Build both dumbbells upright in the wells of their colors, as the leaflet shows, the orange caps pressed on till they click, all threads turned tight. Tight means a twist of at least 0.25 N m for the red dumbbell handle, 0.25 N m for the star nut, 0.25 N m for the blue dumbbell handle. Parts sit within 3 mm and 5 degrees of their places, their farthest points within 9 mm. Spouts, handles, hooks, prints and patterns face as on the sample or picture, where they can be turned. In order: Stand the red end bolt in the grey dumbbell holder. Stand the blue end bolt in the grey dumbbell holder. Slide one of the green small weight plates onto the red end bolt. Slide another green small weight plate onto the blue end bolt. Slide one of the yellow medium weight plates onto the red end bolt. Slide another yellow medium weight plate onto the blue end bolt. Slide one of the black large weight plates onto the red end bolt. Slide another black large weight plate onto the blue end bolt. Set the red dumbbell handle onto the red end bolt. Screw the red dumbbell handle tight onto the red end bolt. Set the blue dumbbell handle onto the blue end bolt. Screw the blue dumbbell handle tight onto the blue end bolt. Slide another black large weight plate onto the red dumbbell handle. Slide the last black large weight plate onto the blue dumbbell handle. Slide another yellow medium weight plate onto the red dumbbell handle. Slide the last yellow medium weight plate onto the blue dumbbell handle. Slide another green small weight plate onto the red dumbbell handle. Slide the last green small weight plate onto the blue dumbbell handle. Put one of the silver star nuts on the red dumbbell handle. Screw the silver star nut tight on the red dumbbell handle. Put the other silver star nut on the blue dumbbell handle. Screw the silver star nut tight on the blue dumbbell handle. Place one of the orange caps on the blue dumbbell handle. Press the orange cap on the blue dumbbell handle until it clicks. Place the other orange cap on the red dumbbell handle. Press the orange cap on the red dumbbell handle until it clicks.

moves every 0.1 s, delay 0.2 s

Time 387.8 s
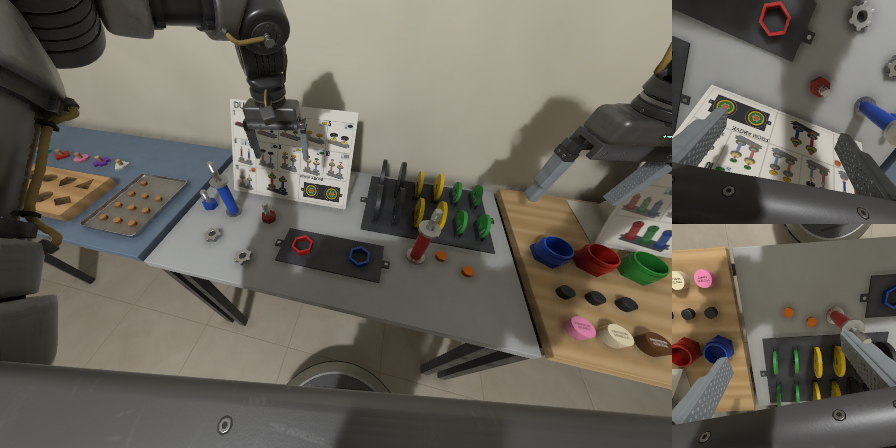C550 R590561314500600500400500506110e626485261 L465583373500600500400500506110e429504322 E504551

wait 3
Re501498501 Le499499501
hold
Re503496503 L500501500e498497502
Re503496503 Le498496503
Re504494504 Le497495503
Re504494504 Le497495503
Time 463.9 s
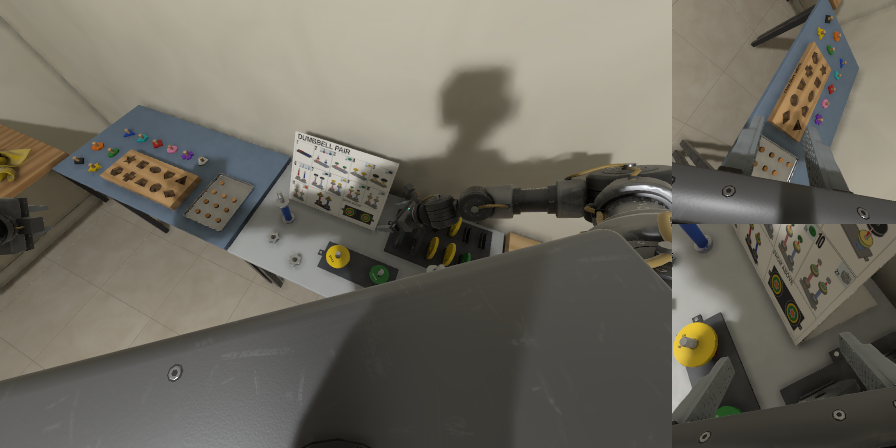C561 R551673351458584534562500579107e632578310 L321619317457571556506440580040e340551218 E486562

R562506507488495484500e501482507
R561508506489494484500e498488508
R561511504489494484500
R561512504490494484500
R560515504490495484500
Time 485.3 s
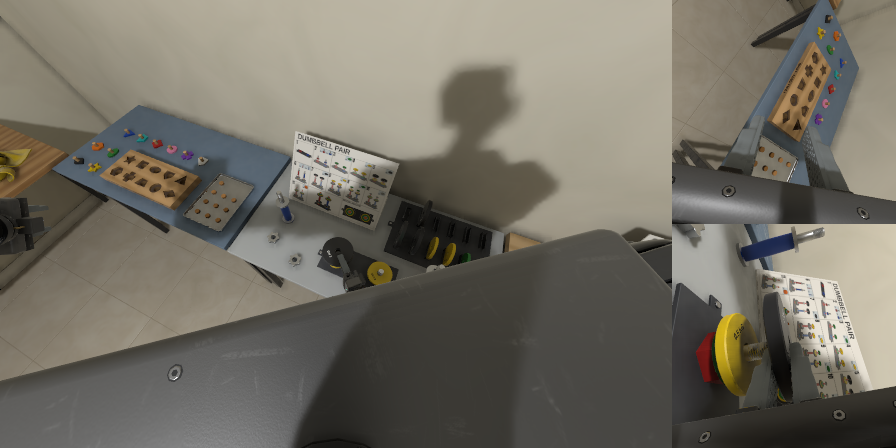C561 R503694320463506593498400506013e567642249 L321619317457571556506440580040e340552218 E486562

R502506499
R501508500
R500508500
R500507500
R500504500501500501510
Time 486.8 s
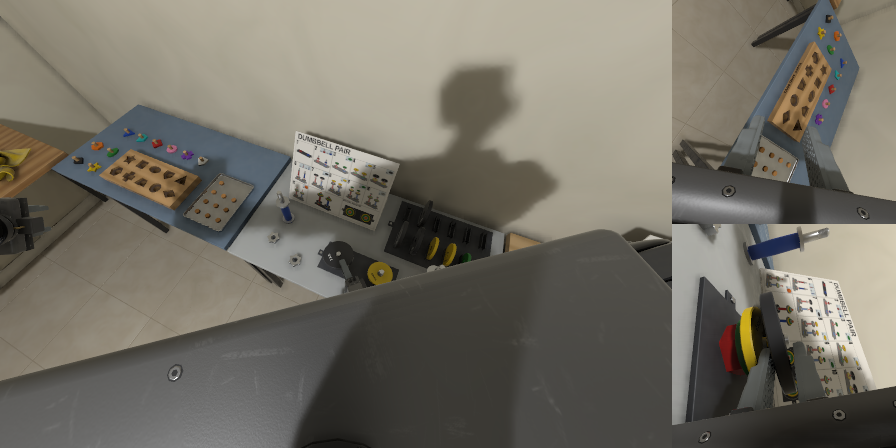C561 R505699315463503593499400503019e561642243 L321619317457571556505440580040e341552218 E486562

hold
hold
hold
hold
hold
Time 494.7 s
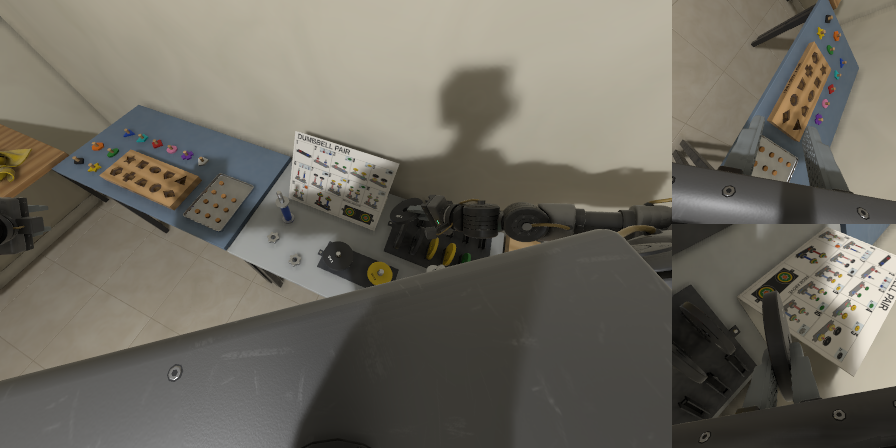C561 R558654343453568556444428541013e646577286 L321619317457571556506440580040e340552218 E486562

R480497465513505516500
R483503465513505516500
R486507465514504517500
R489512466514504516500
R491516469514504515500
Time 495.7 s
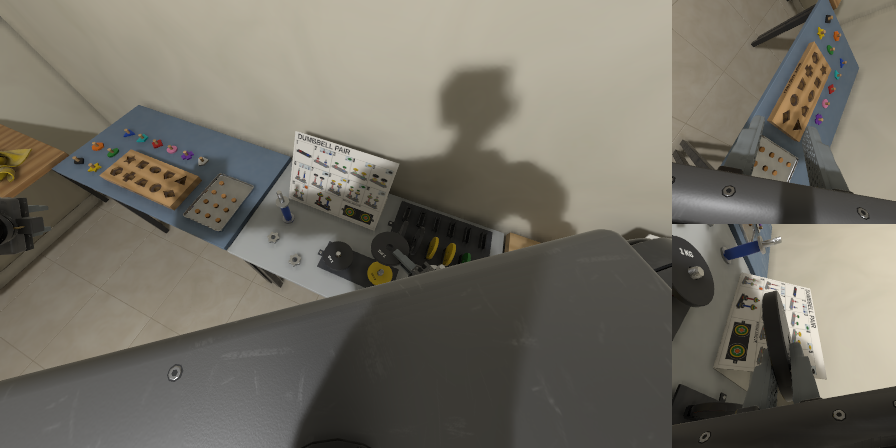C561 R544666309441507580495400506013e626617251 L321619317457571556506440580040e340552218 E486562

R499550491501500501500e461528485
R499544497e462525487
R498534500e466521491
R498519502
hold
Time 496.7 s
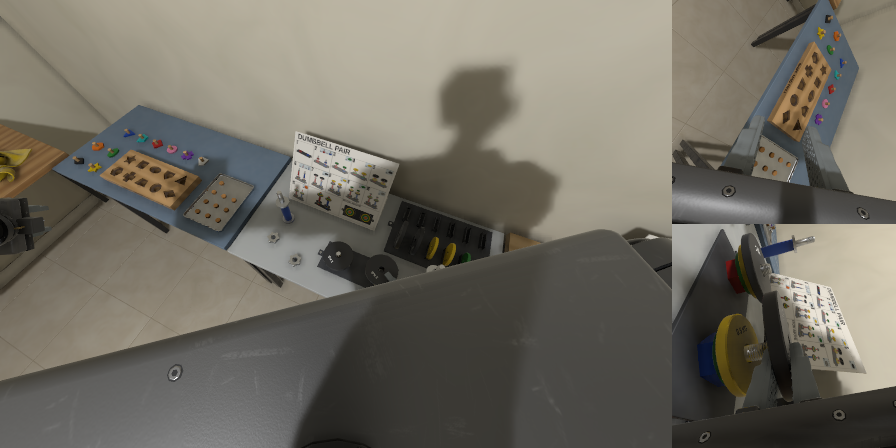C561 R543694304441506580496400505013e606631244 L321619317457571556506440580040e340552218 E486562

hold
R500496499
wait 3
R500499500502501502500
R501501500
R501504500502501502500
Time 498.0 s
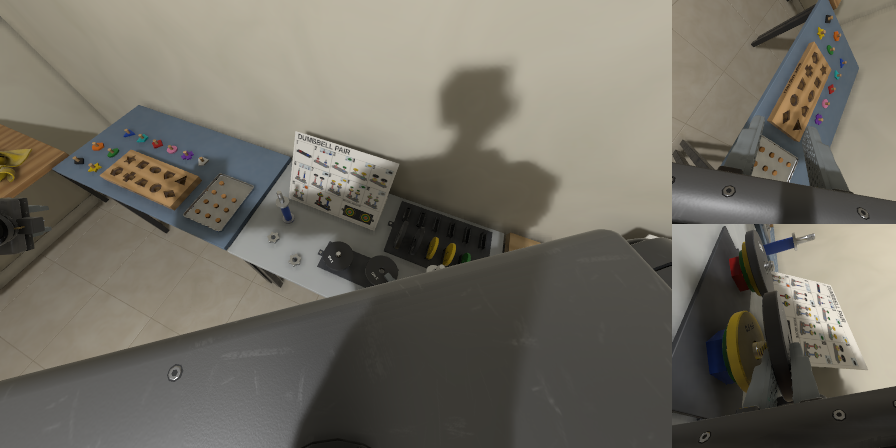C561 R543698304442505581497400504013e600633242 L321619317457571556506440580040e340552218 E486562

R500501500502500501505
R500497500
R500496500
R500496500
R504496494
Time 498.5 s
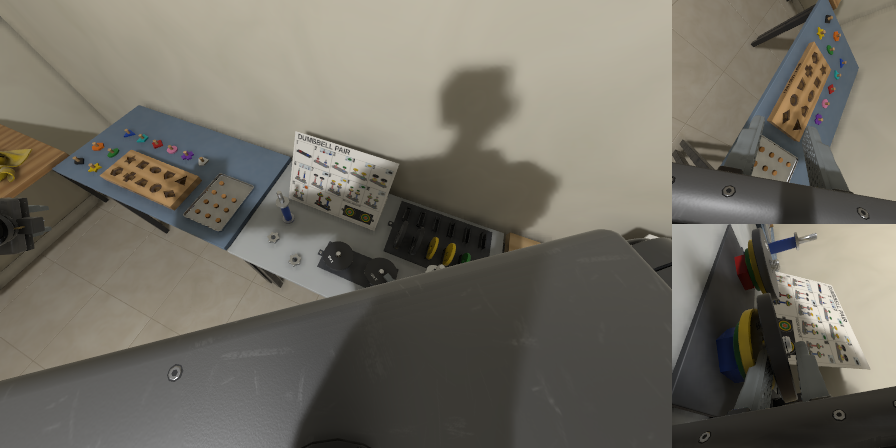C561 R543700304442504581498400503020e598634242 L321619317457571556506440580040e340552218 E486562

R509497488
R513497481
R516496477
R513497480 L502498497
R508499489501500500528
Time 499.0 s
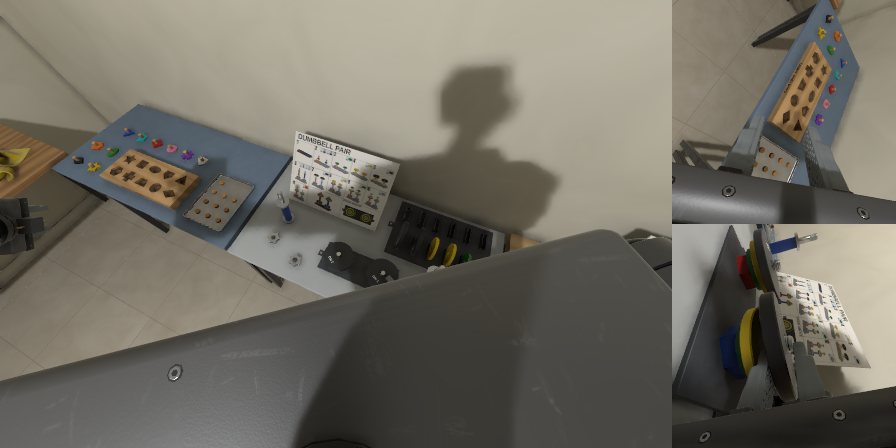C562 R545700301441504581498400503019e599634239 L321620317457571556505440580040e341552217 E486562

R503500496500500500500 L500500500
hold
hold
hold
hold
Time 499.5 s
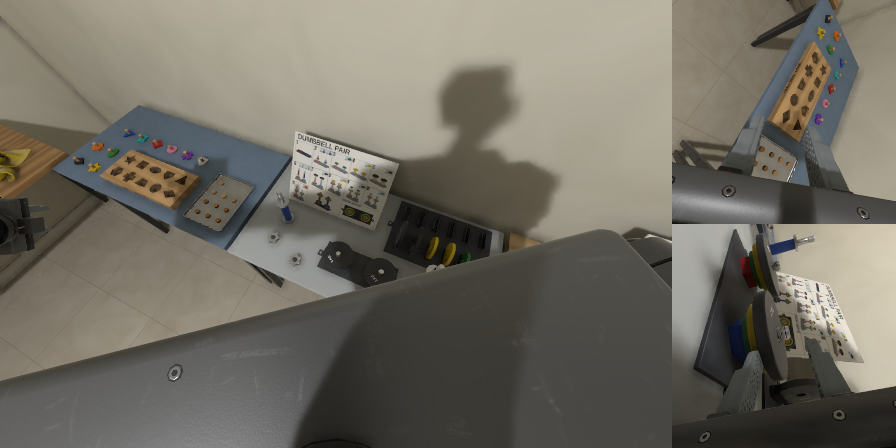C561 R548699297442503581498400503047e599633236 L321619317457571556506440580040e340552218 E486562

hold
hold
hold
hold
hold
R500500500
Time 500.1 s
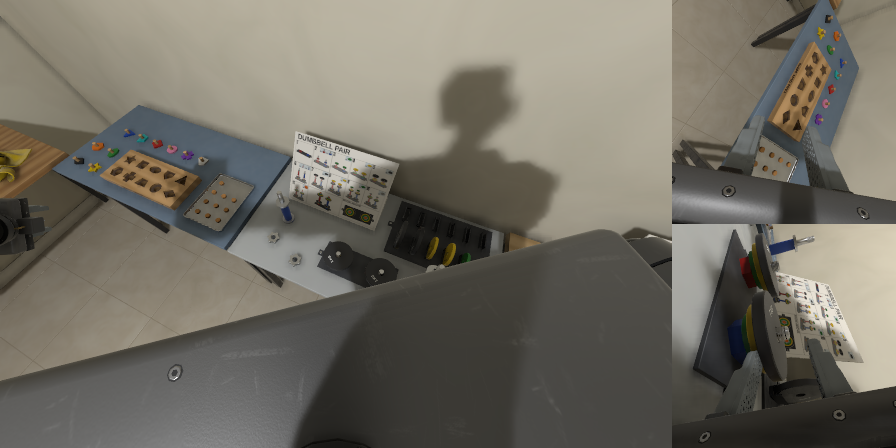C561 R548699297442503581498400502047e599633236 L321619317457571556505440580040e340552218 E486562

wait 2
R508498490
R515496480500499500500
R517494474498495498500
R514493476495489496500e540483510
R511493481494485495500
R509492485493483494500
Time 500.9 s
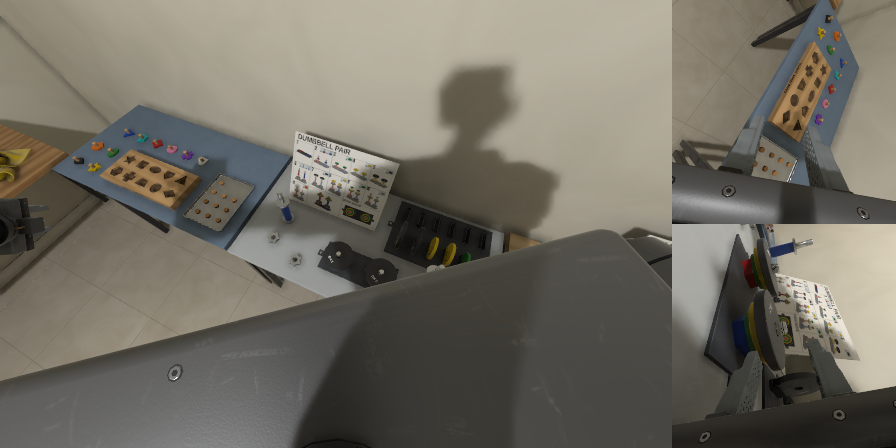C561 R553698291440504580497400503047e603630233 L321619318457571556505440580040e341552218 E486562

R507491486493482493500
R507489487494482492500 L500500500
R506488487495482492500
R506486488495482492500
R507486490495482492500
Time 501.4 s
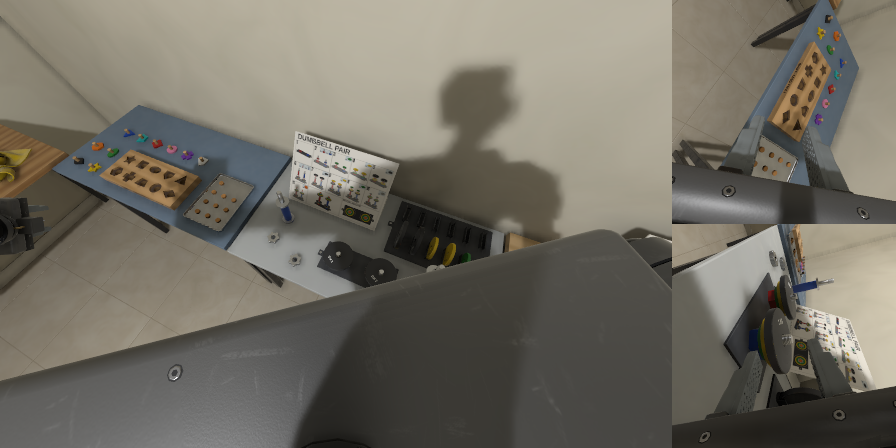C561 R557693282420522556482402512047e630614252 L321619317457571556506440580040e340552218 E486562

R507486492496482491500
R506486492496481491500
R506484492497481491497
R506484494497482491500
R506484495498482491500
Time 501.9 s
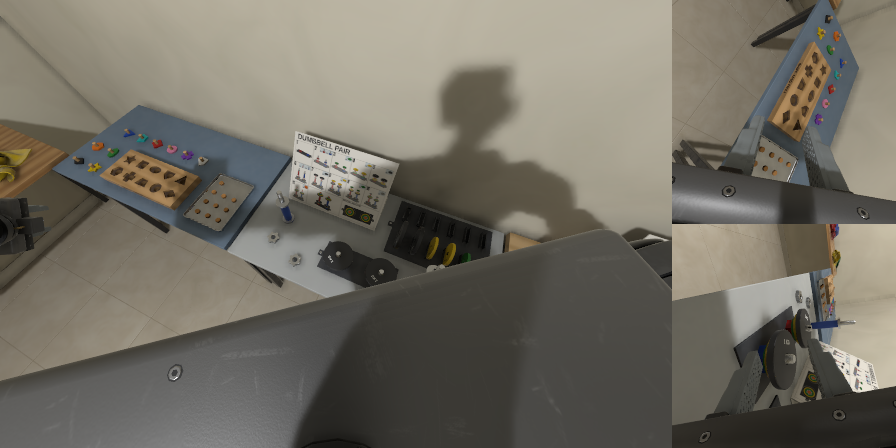C561 R560687278412536531465407512047e640600266 L321619317457571556506440580040e340552218 E486562

R506484496499482491500
R506484497499482491500
R506484498500482491500
R506484499500482491500
R507484499501482490500
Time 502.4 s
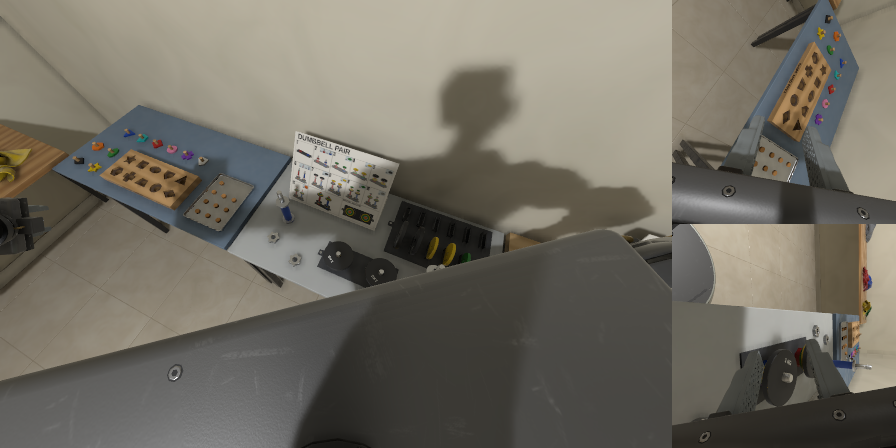C561 R564678275415553500447415500044e647579280 L321619317457571556506440580040e340552218 E486562

R507484500501482490500
R506484501502482491500
R506484502503482491500
R506484503503482491500
R507484504503482491500
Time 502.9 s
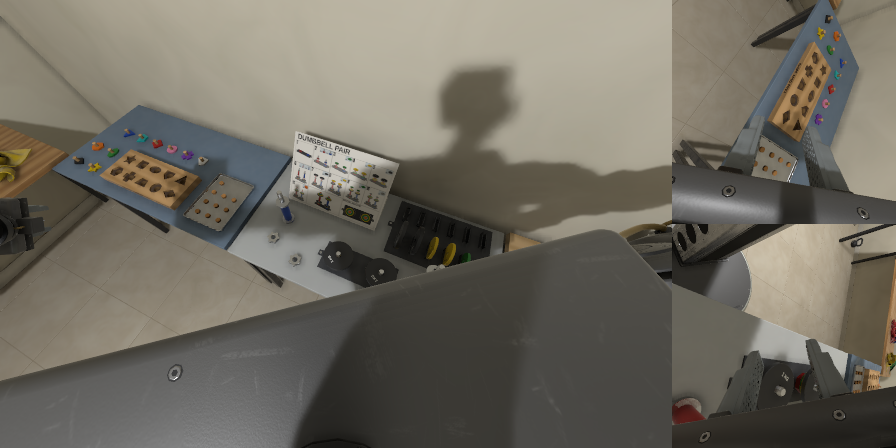C561 R567671275427565479438424482044e649570284 L321619317457571556506440580040e340552218 E486562

R507485505504482492500
R507485505505482492500
R506485507505482492500
R506485507505482492500
R506486508506483493500
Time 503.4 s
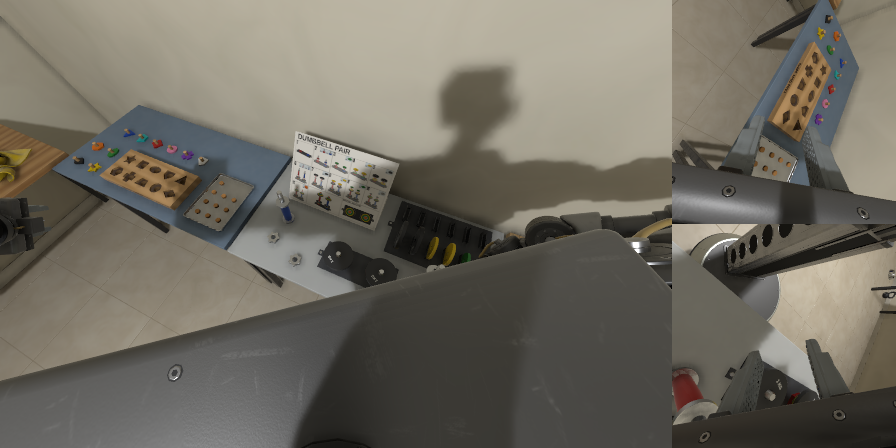C561 R570662277449578464437437454044e649565288 L321619317457571556506440580040e340552218 E486562

R507486510507483493500
R507487511507482493500
R506488512507482494500e491505518
R506489514508482495500e490503519
R506490516508482495500
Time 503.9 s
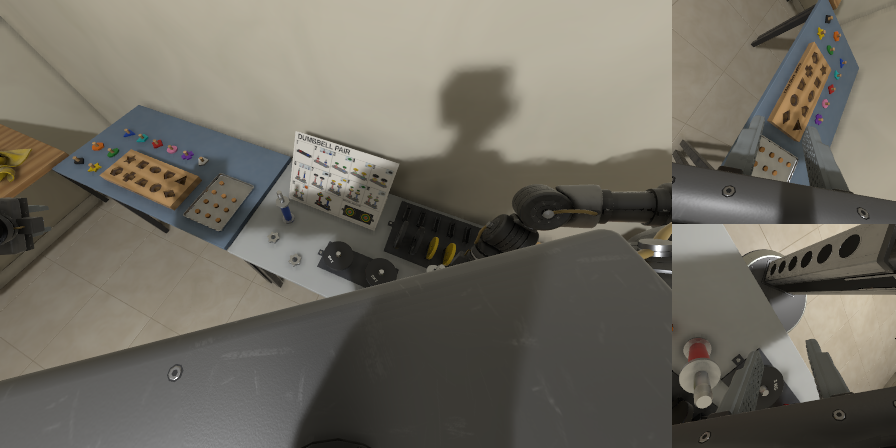C561 R574655282470587461448451430044e646566295 L321619317457571556506440580040e340552218 E486562

R506492517508483495500
R506495518509483496500
R506498518509483496500
R506502519509482497500e488500519
R505506518509482497500e489499519
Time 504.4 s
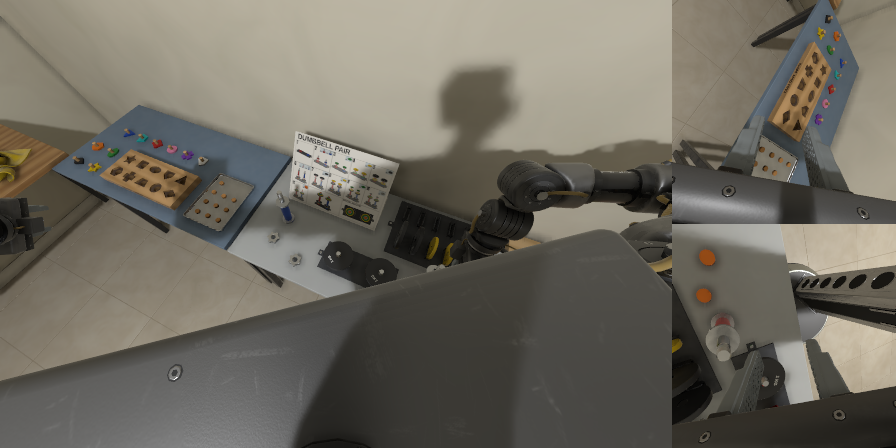C561 R577651290488594469469467411044e641568303 L321619317457571556505440580040e340552218 E486562

R505510517510483498500e491499514
R504513514510483499500e492502510
R505515513510483499500e495502507
R504516510510482500500
R504517509510482501500
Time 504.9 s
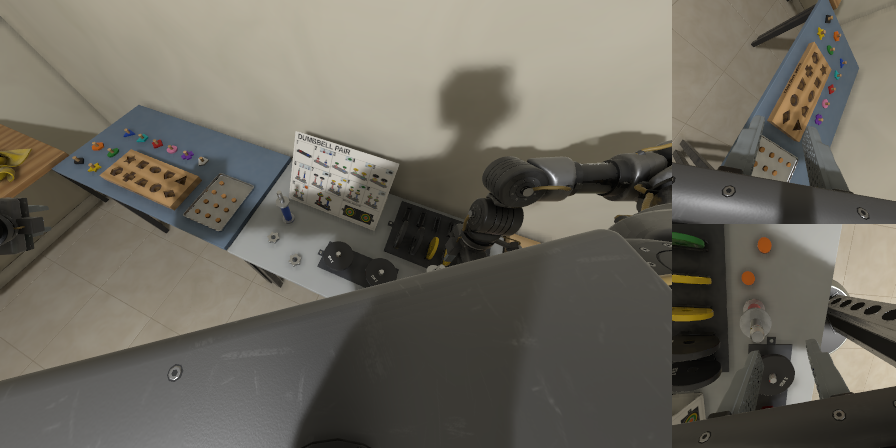C561 R579655299499599483497483402044e636568309 L321619317457571556505440580040e341552218 E486562

R502519507510482502500
R503519505509484502500
R502512503506490501500
hold
hold
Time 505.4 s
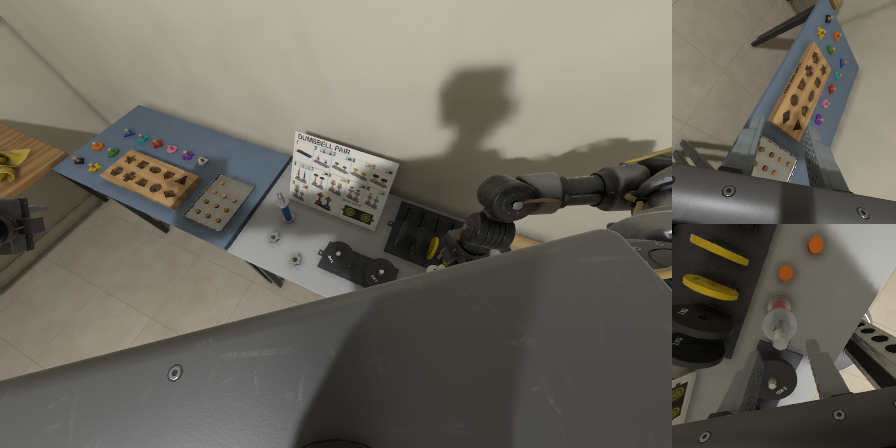C561 R581664302500600498524498403044e637571307 L321619317457571556505440580040e340552218 E486562

R499500500
hold
hold
R501506500
R501514500
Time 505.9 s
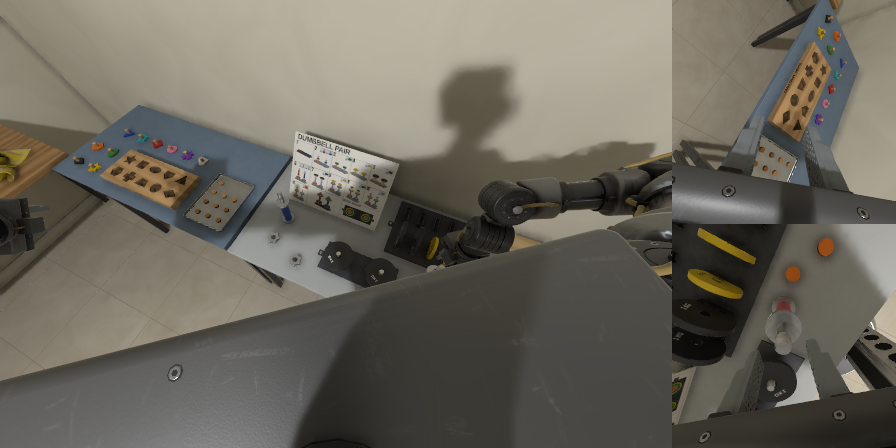C561 R581665303500600500528500404044e638572306 L321619317457571556505440580040e341552218 E486562

R501524501
R500530500
R500526500
R500517500
R500507500
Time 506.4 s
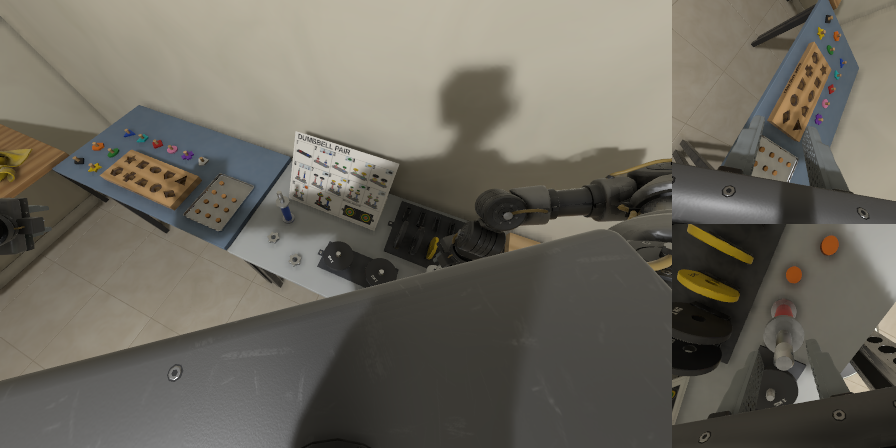C561 R581675303500600500528500404044e637577305 L321619317457571556505440580040e340552218 E486562

hold
hold
R500500500500500500460
R500500500500500500460
R500500500500500500460
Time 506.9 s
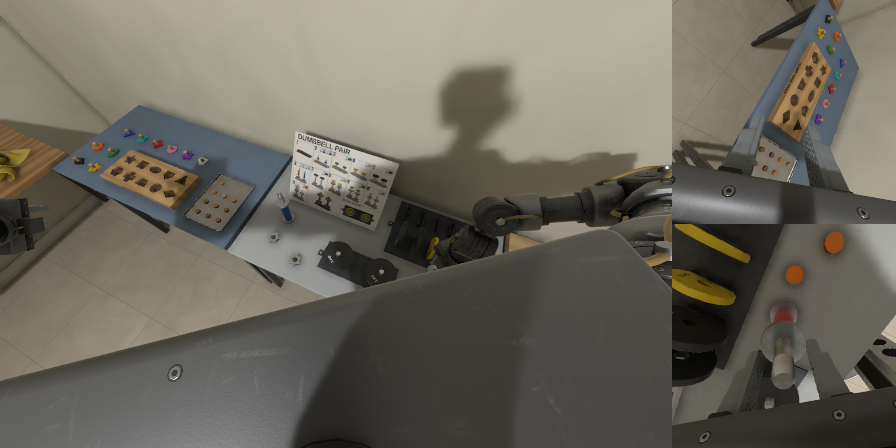C561 R581678303500600500528500404043e637578304 L321619317457571556505440580040e340552218 E486562

R500500500500500500471
hold
hold
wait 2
R500487500
R499472500
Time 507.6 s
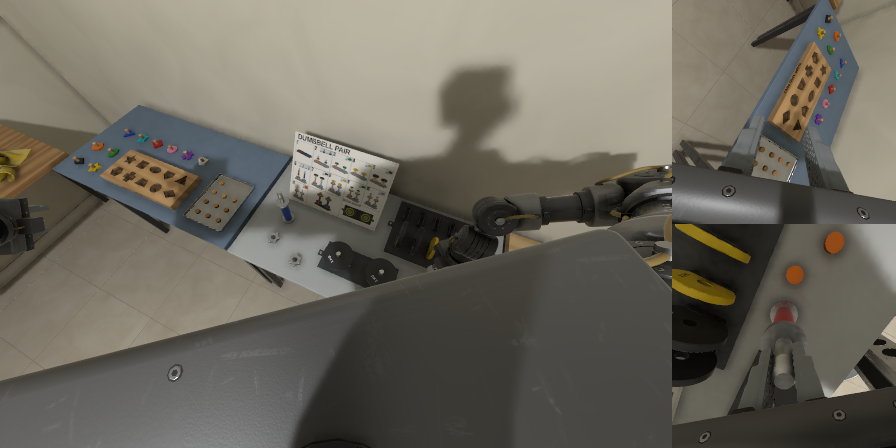C561 R581678303500600500528500404018e636578304 L321619317457571556505440580040e340552218 E486562

R494457503
R487450506500497500500e493481521
R478458512501491500500e481485533
R470470516501484500500e471488542
R464481518500480501500e461488545
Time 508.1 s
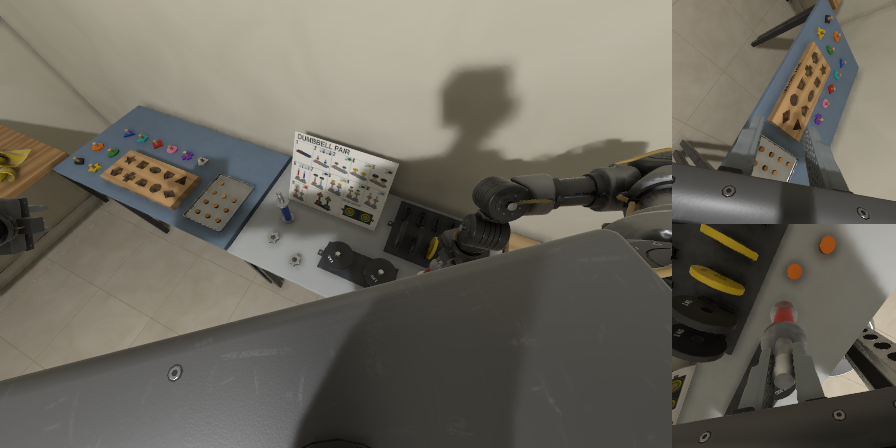C561 R577660305501600499532499405018e633571313 L321619317457571556506440580040e340552218 E486562

R462485518500479501500e454484546
R461487516501479501500e451481544
R461488514501480500500e448480541
R460488513500480500500e447477536
R460490513500480500500e446475531
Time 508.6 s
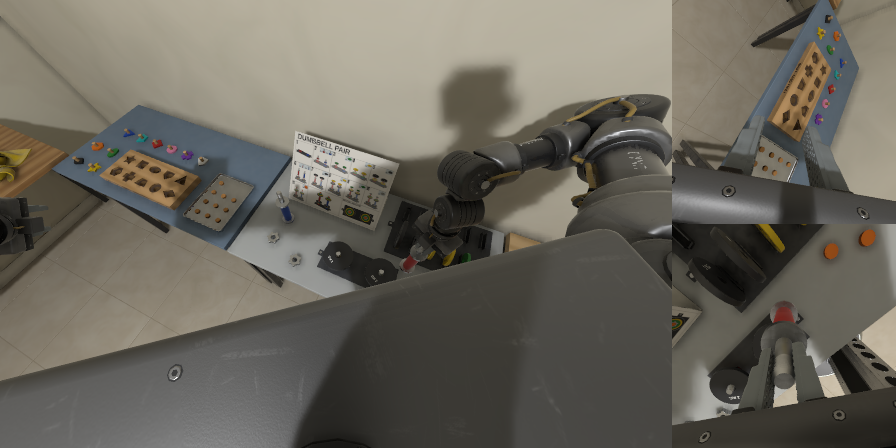C561 R558653313500600500563500422018e610564334 L321619317457571556506440580040e340552218 E486562

R460491512501480501500e451480524
R460492511501480501500e454485519
R460493510500479500500e455491515
R459493510500479500500
R458495508501480500500
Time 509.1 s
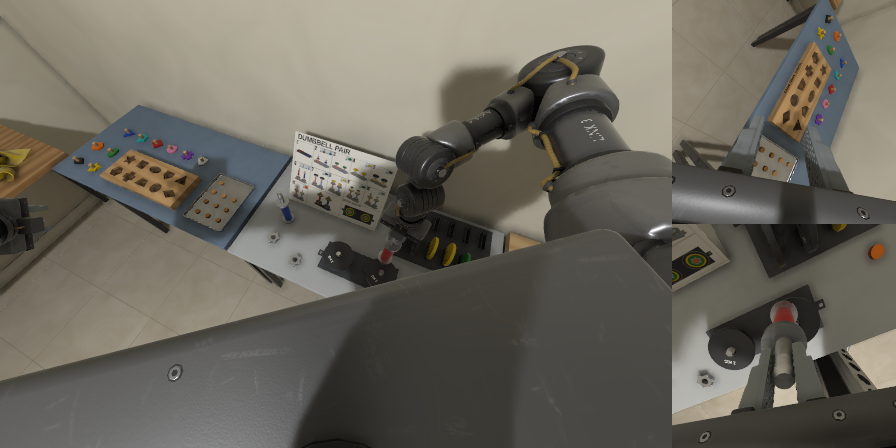C561 R538651319500600500586500449018e586556346 L321619317457571556506440580040e340552218 E486562

R457496508501480501500
R458498507500480501500
R459500506500480501500
R459504505501480500500
R461507505501480500500
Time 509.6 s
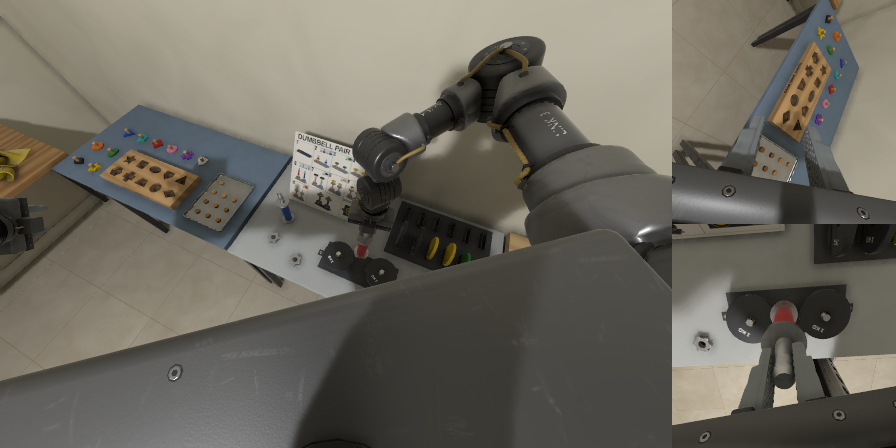C561 R517650323500600500598500482018e566556349 L321619317457571556505440580040e341552218 E486562

R465511505500482500500e467506498
R472512505500481501500e475507497
R485509502500469500500e483502498
R496502500500455500500e490495499
R501497500500447500500e495491500
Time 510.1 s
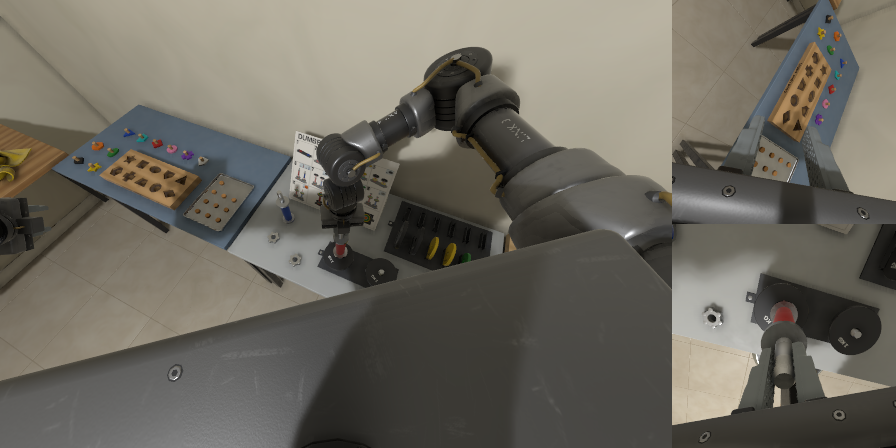C561 R502656325500600500599500514018e552560349 L321619317457571556505440580040e341552218 E486562

R501496499500444500500
R501497499500444500500
R500497500500444500500
R500497500500444500500
R500497500500444500500
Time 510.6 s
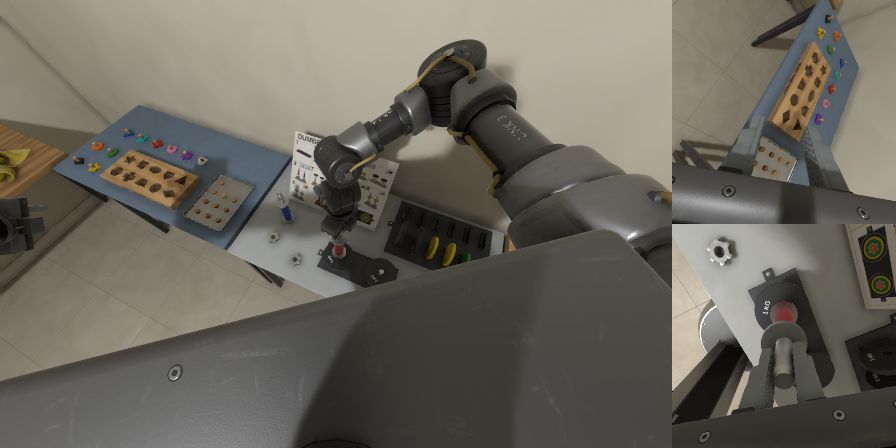C561 R501657325500600500549500587018e549557349 L321619317457571556506440580040e340552218 E486562

R501497499500444500500
R501497500500443500500
R500497499500444500500
R500497500500444499500
R500497499500444499500e491487499
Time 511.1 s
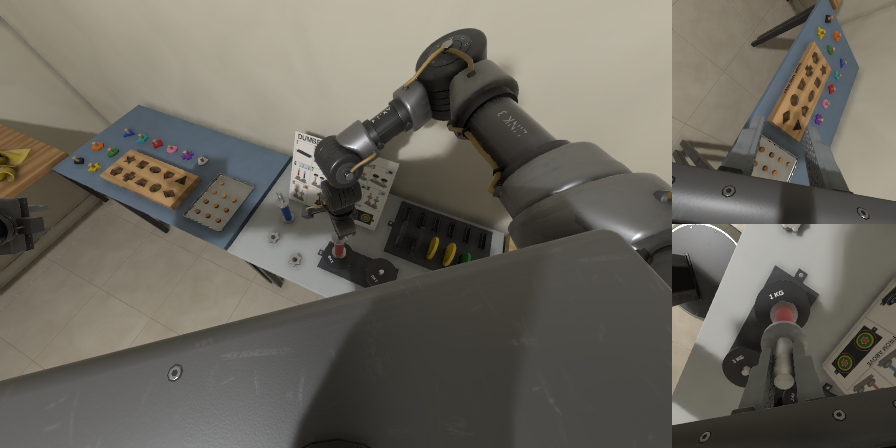C561 R501657325500600500446500584018e547553349 L321619317457571556506440580040e340552218 E486562

R500497500500448500500
R500497499500466500500
R501497500500486500500
R501497499500497500500
hold
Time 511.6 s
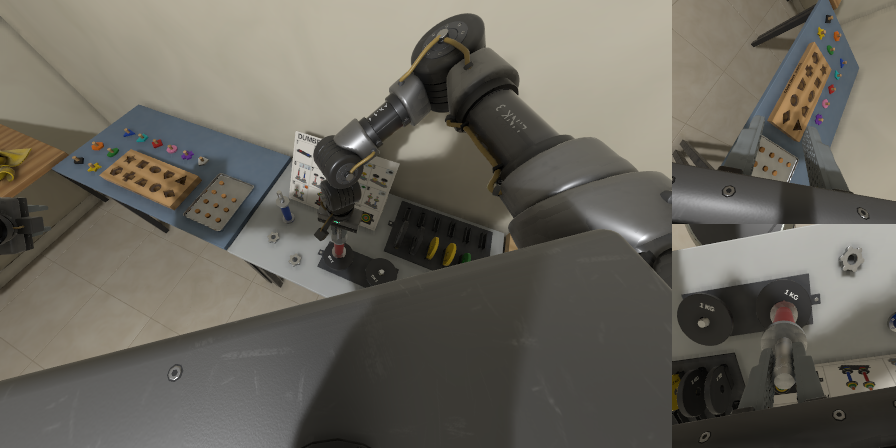C561 R501656325500600500405500531018e545550348 L321619317457571556505440580040e341552218 E486562

hold
hold
R498499499
R498502498
R498506498
R500509498
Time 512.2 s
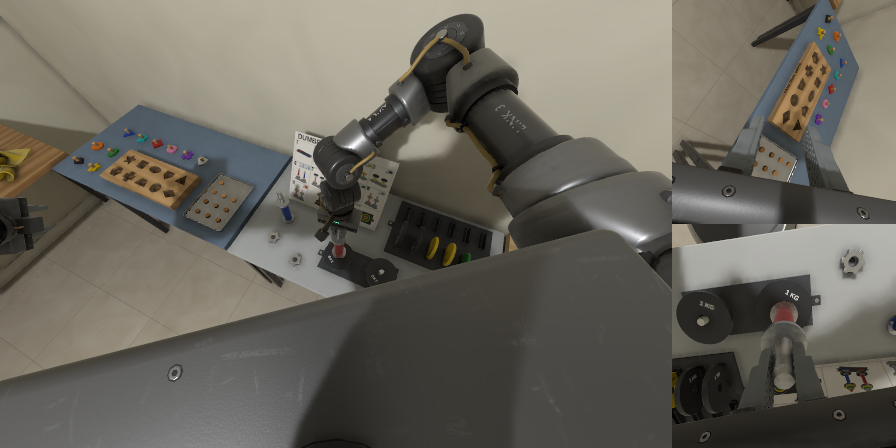C561 R501657325500600500405500531018e544550348 L321619317457571556505440580040e340552218 E486562

R500506499
hold
hold
hold
R500500500500521500500
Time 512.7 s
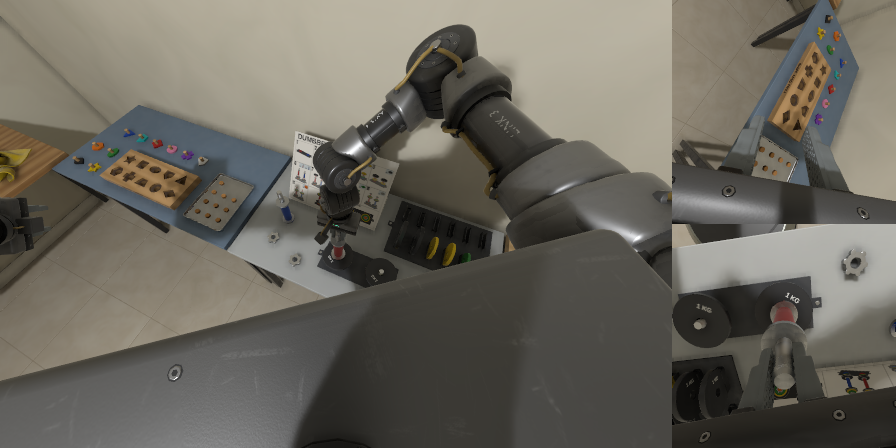C561 R501660325500600500405500531018e543553348 L321619317457571556506440580040e340552218 E486562

R500500500500542500500
R500500500500554500500
R500500500500556500500e505509500
R500500500500557500500
R500500500500556500500
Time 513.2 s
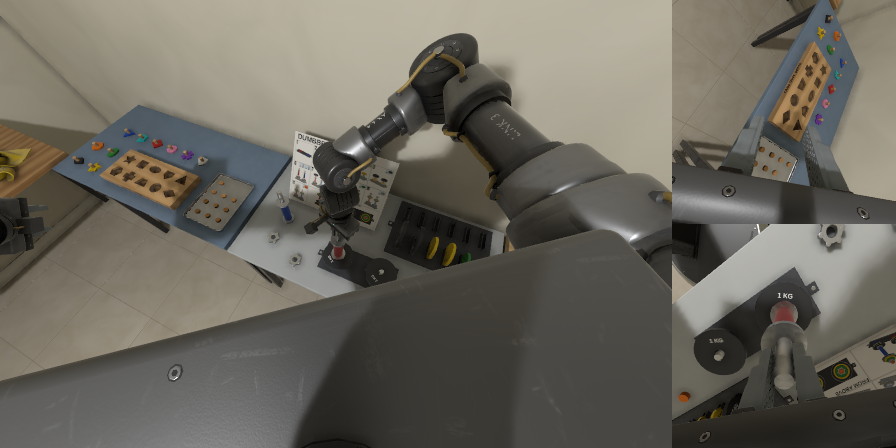C561 R501660325500600500435500576018e545555348 L321619317457571556506440580040e340552218 E486562

R500500500500556500500
R500500500500556500500e504509499
R500500500500556500500
R500500499501555500500
R500500499500555500500
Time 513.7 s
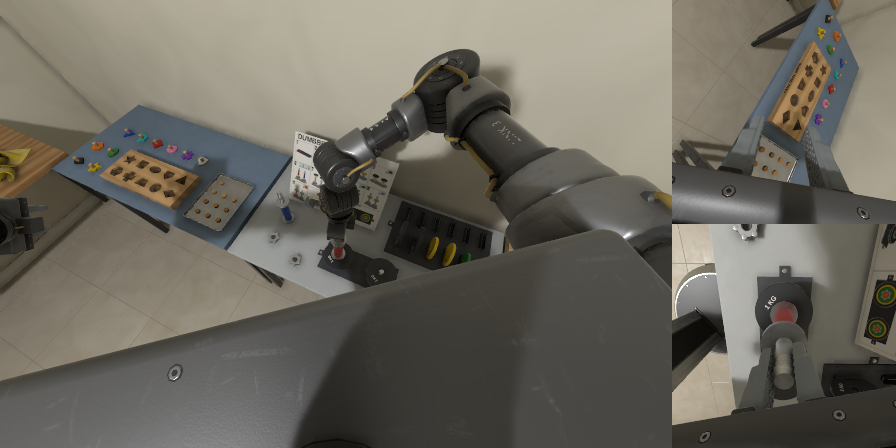C561 R501660325500600500526500596018e548561348 L321619317457571556505440580040e340552218 E486562

R500500500500555500500e503508499
R500500499500556500500
R500500499500556500500
R500500499500556500500e499499500
R500500499500556500500e497497500
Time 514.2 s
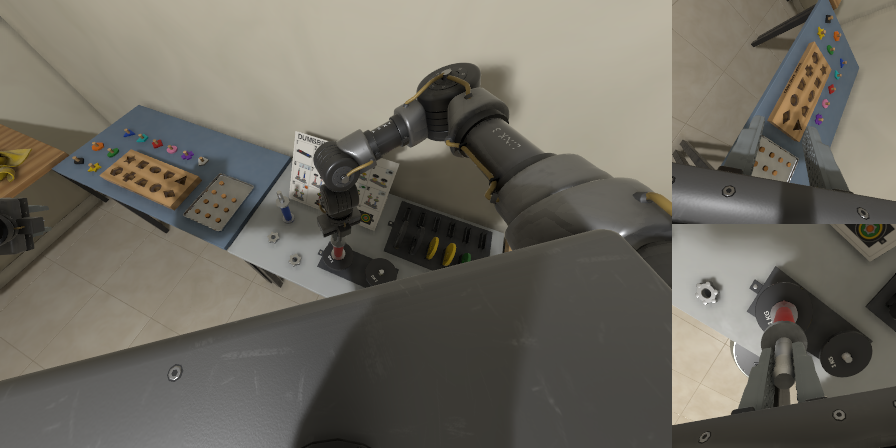C561 R501660325500600500597500524018e551566348 L321619317457571556506440580040e340552218 E486562

R500500499500555500500
R500500499500555500500e501505499
R500500500500555500500e497497500
R500500500500556500500e497497500
R499500499500556500500
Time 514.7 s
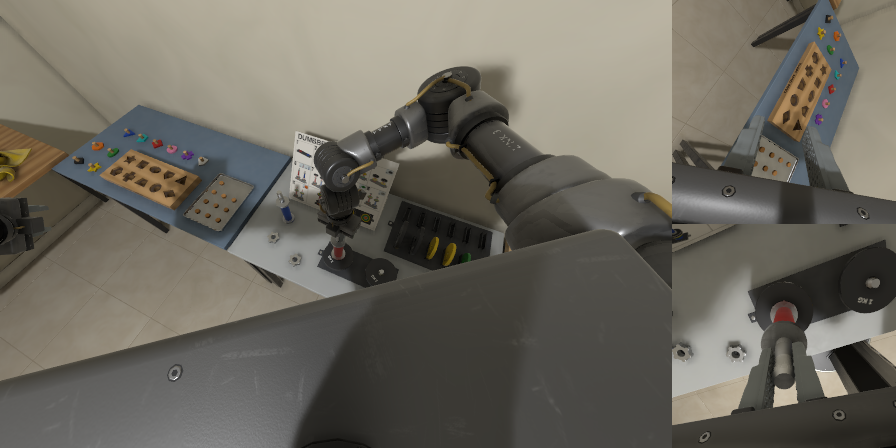C561 R501660325500600500581500442018e551566347 L321619317457571556505440580040e340552218 E486562

R499500499500557500500e498502499
R500500500500556500500e497497500
R500500500500556500500
R500500499500555500500e502506499
R500500500500552500500
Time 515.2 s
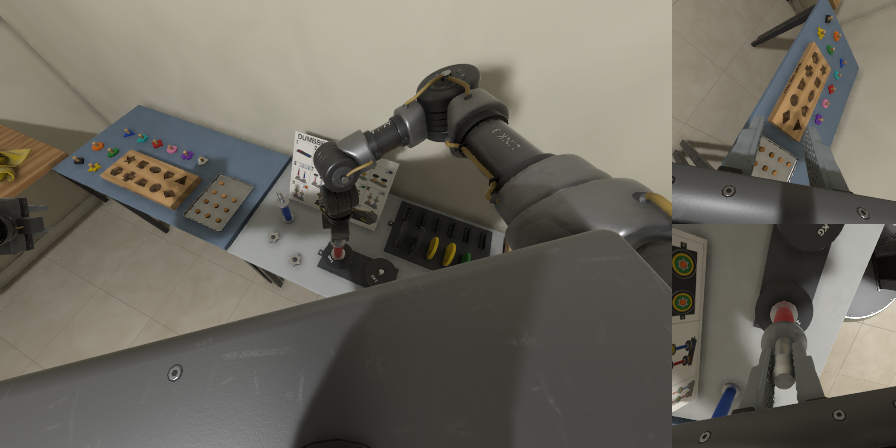C561 R501660325500600500488500401018e551565348 L321619317457571556505440580040e340552218 E486562

R500500500500534500500
hold
R499500500500503500500
hold
hold
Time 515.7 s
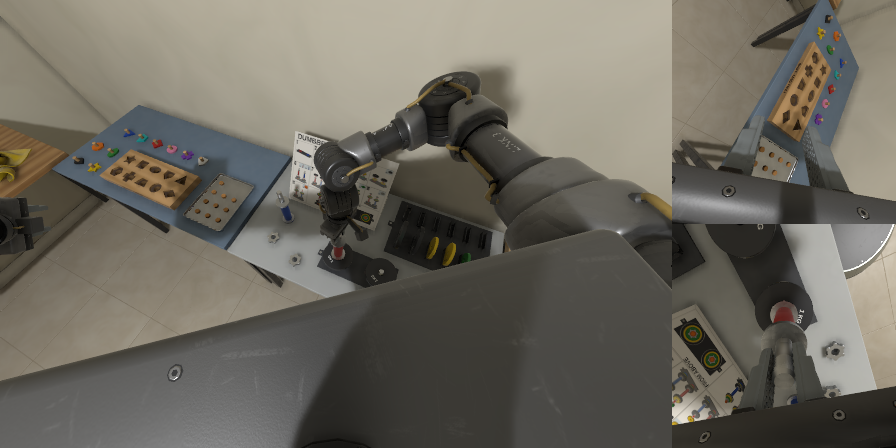C561 R501660325500600500442500418018e551568347 L321619317457571556506440580040e340552218 E486562

R500502500500499500540
R500503500500499500540
R500502500500500500540
R500502500500500500540
hold
hold
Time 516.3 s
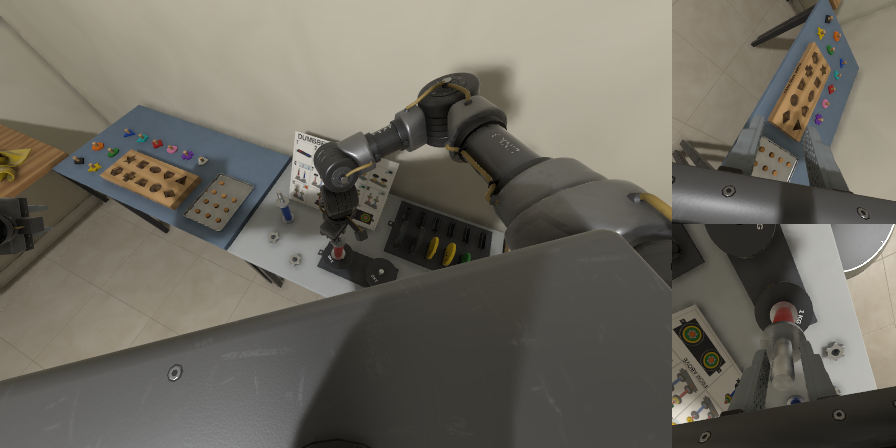C561 R501661325500600500442500418045e551568347 L321619317457571556505440580040e340552218 E486562

hold
hold
R501508500
R501524501e498514496
R501528500500488500500e498514496
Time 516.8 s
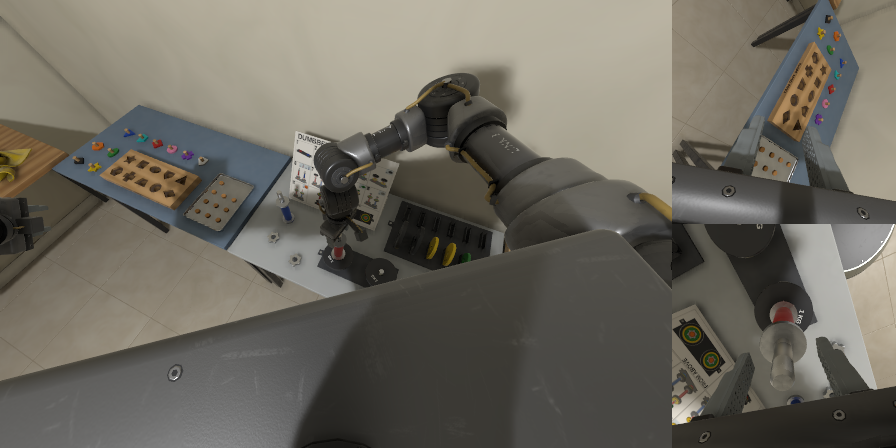C561 R501661325500600500443500418063e551569347 L321619317457571556506440580040e340552218 E486562

R501517500500467500500e497503499
R501504500500450500500
R500499500500443500500
R500499499500441500500
R500500500500441500500e493488502
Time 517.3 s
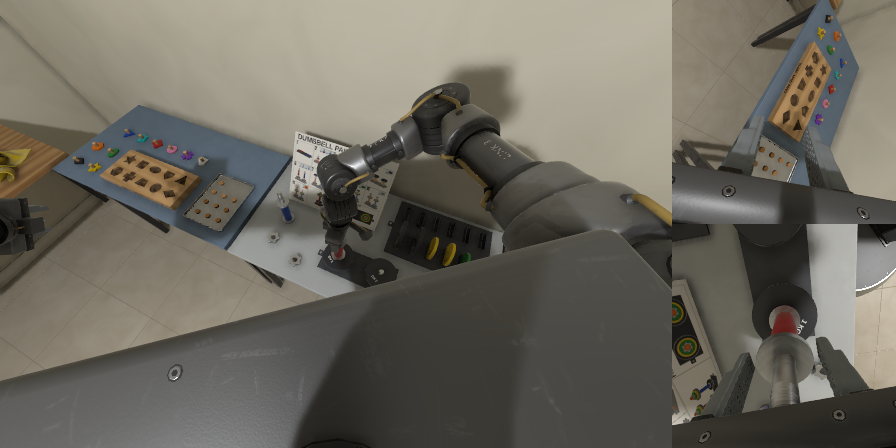C561 R501669325500600500487500401063e549571346 L321619317457571556505440580040e340552218 E486562

R500500500500442500500
R500500501500442500500
R501500500500443500500e492487501
R500500500499441500500
R500499500499441500500
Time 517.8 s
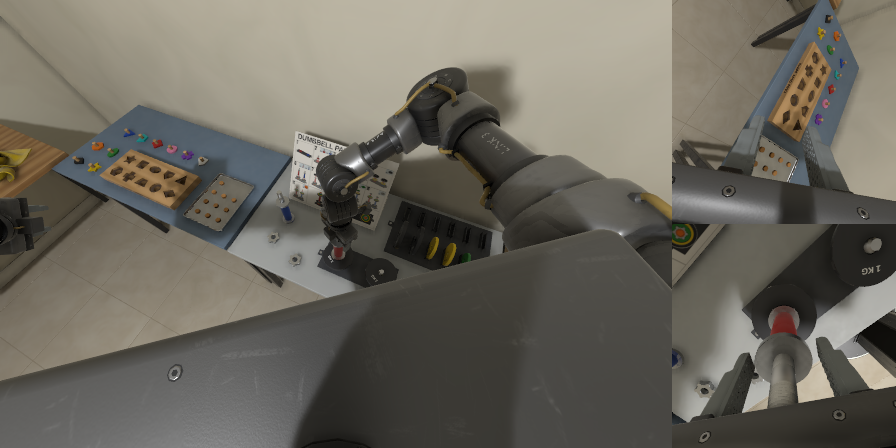C561 R501669325500600500577500436063e546565347 L321619317457571556505440580040e341552218 E486562

R500500500500442500500e496496500
R501499500500442500500
R501500500500442500500e497496500
R500499500500442500500e501501500
R500500499500442500500
